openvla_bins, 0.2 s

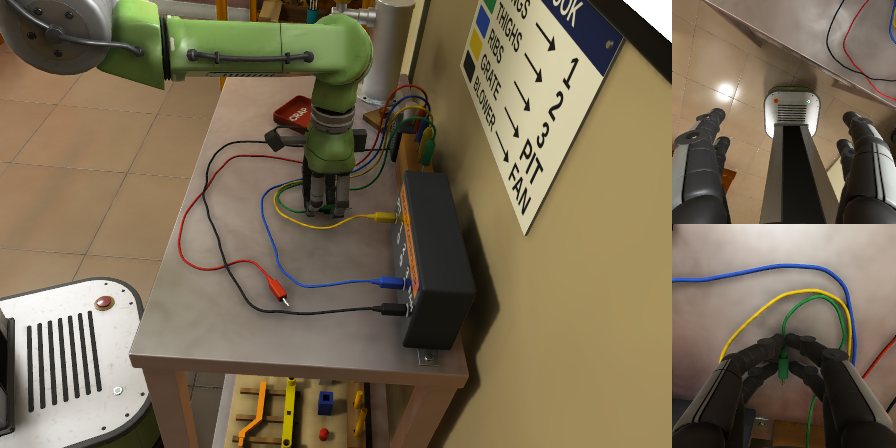R -23 -30 801, -11 73 68, -21 -68 70, 0, tips 18 -6 148, 18 8 148, -18 13 147, -18 -16 147. L -328 -335 800, -11 73 68, 41 65 -64, 126, tips 18 74 147, 18 -74 147, -18 -74 147, -18 74 147. Base. Camera 539, 11 -73 -68

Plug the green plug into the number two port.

128 128 128 128 128 128 0 128 140 120 128 111 116 128 108 118 128 148 118 128 128 128 128 128 128 255 128 128 128 128 128 128 128 128 128 128 128 128 128 128 128
